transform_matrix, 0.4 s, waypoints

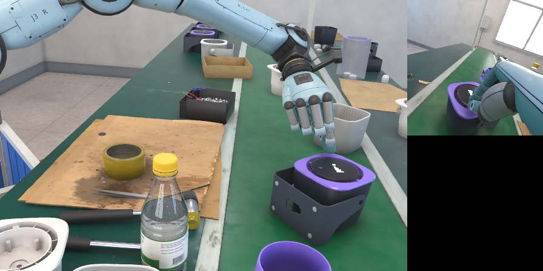R 622 664 124, 47 -2 -88, 63 -70 35, 0, tips 18 50 146, 20 61 149, 7 54 75, -12 51 67, -26 50 61. Camera 1038 7 448, -71 58 -40, 62 79 5
matrix: 0.621 0.626 0.471 0.622 0.716 -0.698 -0.016 0.664 0.319 0.347 -0.882 0.124; gripper: 0.000; thumb: 0.018 0.050 0.146; index: 0.020 0.061 0.149; middle: 0.007 0.054 0.075; ring: -0.012 0.051 0.067; little: -0.026 0.050 0.061

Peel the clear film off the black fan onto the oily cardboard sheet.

matrix: 0.621 0.627 0.470 0.622 0.716 -0.698 -0.016 0.664 0.318 0.347 -0.882 0.127; thumb: 0.026 0.094 0.119; index: 0.033 0.008 0.109; middle: 0.007 0.053 0.075; little: -0.025 0.049 0.061
